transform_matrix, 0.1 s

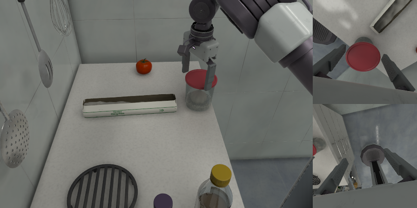R 510 54 276, 0 0 -100, 0 -100 0, 104. L 558 405 123, 1 0 -100, 91 41 0, 104. Camera -95 617 594, 75 -10 -65, -13 -99 0
right matrix: 1.000 0.001 -0.002 0.510 0.001 -1.000 -0.003 0.054 -0.002 0.003 -1.000 0.276; gripper: 0.104
left matrix: -0.410 0.912 0.005 0.558 0.912 0.410 0.000 0.405 -0.003 0.005 -1.000 0.123; gripper: 0.104

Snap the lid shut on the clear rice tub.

right matrix: 1.000 0.001 -0.001 0.510 0.001 -1.000 -0.001 0.054 -0.001 0.001 -1.000 0.276
left matrix: -0.410 0.912 0.006 0.562 0.912 0.410 0.001 0.395 -0.001 0.006 -1.000 0.131
